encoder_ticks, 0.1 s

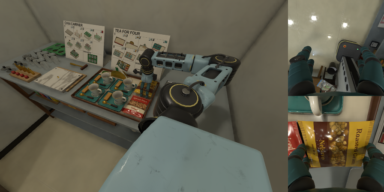R joints 97 121 -105 120 76 -84 88, 256 -541 835, 0 -11 -99, 3 -99 11, 112, tips 18 -74 126, 19 76 125, -19 75 125, -19 -75 126. L joints 62 88 -49 130 -82 101 -35, 346 330 952, 0 0 -100, 22 -98 0, 112, tips 19 66 131, 19 -66 131, -19 -66 131, -19 66 131. Torso joints 621. Base. Head -67 49. Camera 82 -72 1319, 26 -60 -75, -92 -40 0
3153,3429,857,3412,2913,1089,3051,112,18,-74,126,19,76,125,-19,75,125,-19,-75,126,2755,3053,1492,3525,1116,3192,1647,112,19,66,131,19,-66,131,-19,-66,131,-19,66,131,621,0,0,2048,1291,2603

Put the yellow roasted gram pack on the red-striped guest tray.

3145,3430,833,3411,2897,1125,3051,112,18,-62,131,19,55,133,-19,56,132,-19,-58,132,2755,3053,1492,3525,1116,3192,1647,112,19,66,131,19,-66,131,-19,-66,131,-19,66,131,621,0,0,2048,1291,2603
